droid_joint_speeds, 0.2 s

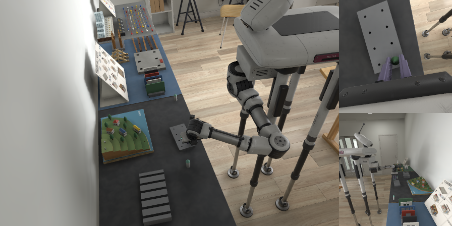R joints -107 76 89 132 -102 -86 57, 521 132 44, 5 -43 -90, -99 -13 1, 18. Torso joints 593. Base. Camera 637 1021 1084, -2 -74 -68, -99 10 -8

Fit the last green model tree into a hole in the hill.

[0.03, 0.05, -0.12, 0.00, -0.11, -0.04, -0.05, 1.00, 0.000, 0.000, 0.000, 0.00]
